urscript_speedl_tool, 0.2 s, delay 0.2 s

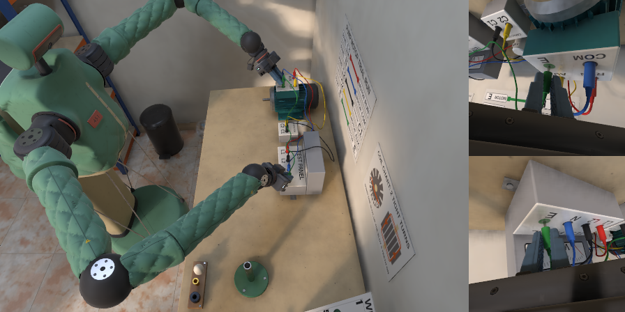R 77 946 636, 57 70 43, -61 0 80, 11. L 97 847 1077, 57 70 -43, 61 0 79, 11. Base. Camera 1842, -10 78 62, 99 13 0

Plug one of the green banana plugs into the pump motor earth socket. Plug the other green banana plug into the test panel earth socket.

speedl(in_tool([0.029, 0.001, 0.024, 0.00, 0.00, 0.00]), a=5) # right
rq_move(255) # right
speedl(in_tool([0.025, -0.002, 0.021, 0.00, -0.02, 0.00]), a=5) # left
rq_move(255) # left
set_base([0.000, 0.000, 0.00])
